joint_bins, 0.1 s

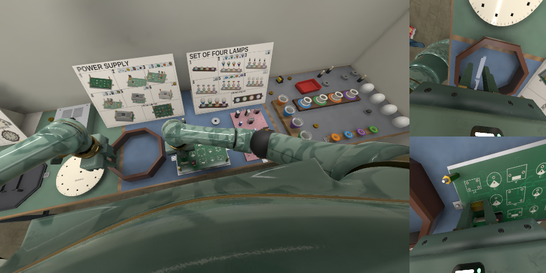R joints 39 3 -74 85 72 -113 109, 333 40 22, 0 0 -100, 0 -100 0, 25. L joints 40 66 -63 123 90 -98 -6, 328 305 110, -1 1 -100, 100 1 -1, 23. Torso joints 423. Base. Camera 101 -13 628, 44 -9 -89, -21 -98 0

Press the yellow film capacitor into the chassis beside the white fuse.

128 128 128 128 128 128 128 32 128 128 128 128 128 128 128 53 128 128 128 128
